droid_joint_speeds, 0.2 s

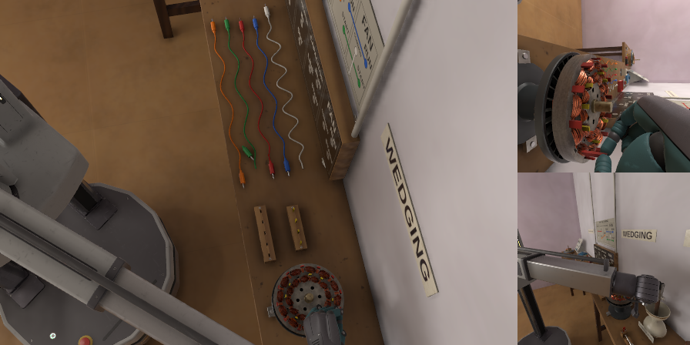R joints -10 83 308 56 -103 -163, 748 304 157, 19 69 -70, -95 31 6, 0, tips 18 39 103, 20 53 103, 6 33 76, -8 30 68, -17 31 61. Torso joints 691. Base. Camera 694 116 1342, -22 27 -94, 77 64 0

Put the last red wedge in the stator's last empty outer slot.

[0.00, -0.02, -0.001, 0.00, 0.02, -0.02, 1.00, 0.000, 0.000, 0.000, 0.000, 0.000, 0.000, 0.000, 0.000, 0.000, 0.000, 0.000, 0.000, 0.000, 0.000, 0.000, 0.000, 0.000, 0.000, 0.00]
